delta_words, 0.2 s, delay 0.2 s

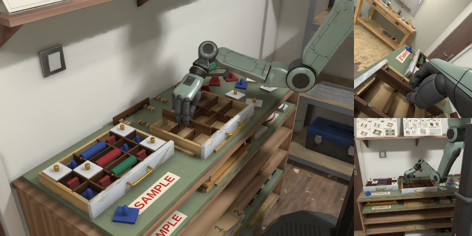R 29 680 1125, -11 99 -12, -58 -17 -80, 1, tips 19 46 148, 30 66 149, 8 66 149, -13 52 67. Base. Camera 777, 0 51 86, 100 1 0

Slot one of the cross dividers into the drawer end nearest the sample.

R down 6 near 1 tipaway 0 close 1t502520492i498491496m499491496r500500500 B500500500
